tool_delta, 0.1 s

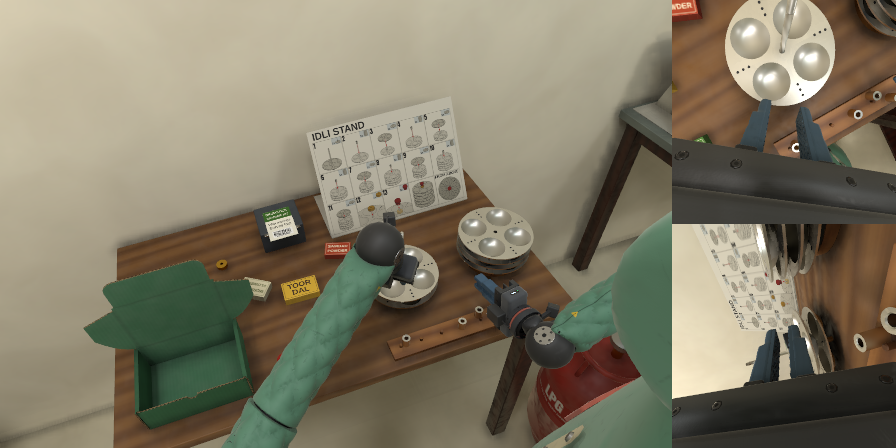R 250 890 674, -41 18 89, 8 98 -17, 12. L 55 840 665, 16 91 38, 92 1 -40, 30. Base. Camera 991, -6 71 71, 100 9 0

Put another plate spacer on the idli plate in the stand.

R551489492499493499500 L505549523493500514500 B500500500
